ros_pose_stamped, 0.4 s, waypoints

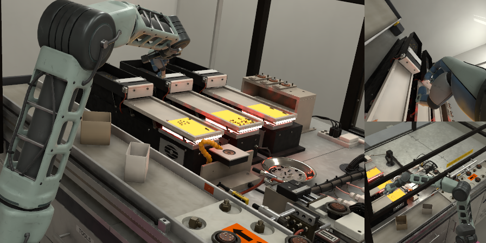R 856 245 271, 37 17 -91, 21 94 26, 10, tips 14 24 90, 14 56 91, 5 36 62, -9 34 56, -18 33 50. Camera -58 -862 644, 64 69 -34, 75 -65 11
pose: {position: {x: 0.8561, y: 0.2452, z: 0.2715}, orientation: {x: 0.127, y: 0.969, z: 0.109, w: 0.179}}
gripper: {position: 0.0097}
thumb: {thumb_x: 0.0142, thumb_y: 0.0238, thumb_z: 0.0903}
index: {index_x: 0.0144, index_y: 0.0557, index_z: 0.0912}
middle: {middle_x: 0.0054, middle_y: 0.0364, middle_z: 0.0625}
ring: {ring_x: -0.0085, ring_y: 0.0337, ring_z: 0.0557}
little: {little_x: -0.0183, little_y: 0.0333, little_z: 0.0498}

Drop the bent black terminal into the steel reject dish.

pose: {position: {x: 0.9347, y: 0.1801, z: 0.1795}, orientation: {x: -0.003, y: 0.988, z: 0.054, w: 0.146}}
gripper: {position: 0.0098}
thumb: {thumb_x: 0.0142, thumb_y: 0.0236, thumb_z: 0.0904}
index: {index_x: 0.0141, index_y: 0.0558, index_z: 0.0912}
middle: {middle_x: 0.0054, middle_y: 0.0365, middle_z: 0.0626}
ring: {ring_x: -0.0085, ring_y: 0.0337, ring_z: 0.0558}
little: {little_x: -0.0181, little_y: 0.0334, little_z: 0.0498}
